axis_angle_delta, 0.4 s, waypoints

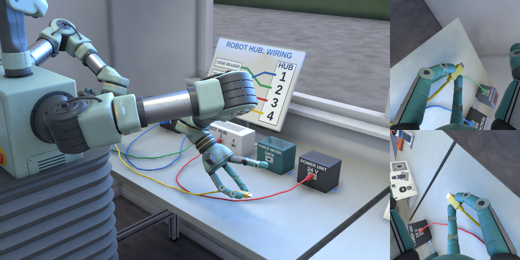R 438 -384 92, 12 -73 -68, -12 67 -74, 80, tips 0 -117 122, 14 0 147, -13 0 145. L 433 341 129, 7 74 -67, 6 67 74, 72, tips 0 105 133, 13 1 143, -13 1 143. Base. Camera -387 -1049 692, 65 67 -37, 72 -70 0

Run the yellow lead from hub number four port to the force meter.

right position: 9.2 3.8 6.1; rotation: 0.02 0.06 1.00 20.2; gripper: 6.6; thumb: 0.0 0.1 0.0; index: -1.8 -0.2 -0.9; middle: 1.8 -0.2 -0.9
left position: 8.2 -9.1 10.4; rotation: -0.03 0.02 -1.00 19.2; gripper: 7.2; thumb: 0.0 0.0 0.0; index: -2.7 0.3 -1.5; middle: 2.7 0.3 -1.6
base: 0.0 0.0 0.0
